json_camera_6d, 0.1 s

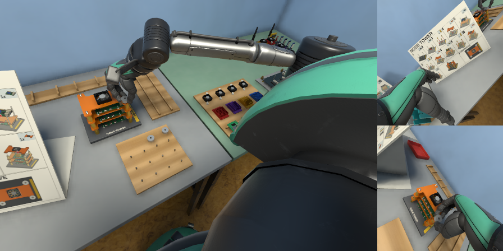R -180 -78 509, -11 61 79, -86 -45 23, 12, tips 14 34 123, 25 61 125, 6 60 124, -10 40 63, -21 39 56. L -517 229 100, -9 62 78, 29 76 -58, 96, tips 15 12 123, 21 -106 124, 4 -106 125, -13 -107 122, -28 -104 102. Base. Head -46 46. Camera 482, 9 -62 -78
{"right": {"position": [-0.180, -0.078, 0.509], "rotation": [-0.490, 0.657, -0.573, -0.865, -0.449, 0.226], "gripper": 0.012, "thumb": [0.014, 0.034, 0.123], "index": [0.025, 0.061, 0.125], "middle": [0.006, 0.060, 0.124], "ring": [-0.010, 0.040, 0.063], "little": [-0.021, 0.039, 0.056]}, "left": {"position": [-0.517, 0.229, 0.100], "rotation": [0.951, -0.174, 0.255, 0.294, 0.762, -0.577], "gripper": 0.096, "thumb": [0.015, 0.012, 0.123], "index": [0.021, -0.106, 0.124], "middle": [0.004, -0.106, 0.125], "ring": [-0.013, -0.107, 0.122], "little": [-0.028, -0.104, 0.102]}, "base": [0.000, 0.000, 0.000], "head": [-0.799, 0.804]}

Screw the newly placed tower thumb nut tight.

{"right": {"position": [-0.181, -0.077, 0.511], "rotation": [-0.557, 0.620, -0.552, -0.824, -0.498, 0.271], "gripper": 0.000, "thumb": [0.019, 0.064, 0.110], "index": [0.021, 0.046, 0.119], "middle": [0.005, 0.048, 0.118], "ring": [-0.010, 0.040, 0.060], "little": [-0.020, 0.040, 0.055]}, "left": {"position": [-0.518, 0.228, 0.100], "rotation": [0.951, -0.174, 0.254, 0.294, 0.762, -0.577], "gripper": 0.096, "thumb": [0.015, 0.012, 0.123], "index": [0.021, -0.106, 0.124], "middle": [0.004, -0.106, 0.125], "ring": [-0.013, -0.107, 0.122], "little": [-0.028, -0.104, 0.102]}, "base": [0.000, 0.000, 0.000], "head": [-0.799, 0.804]}
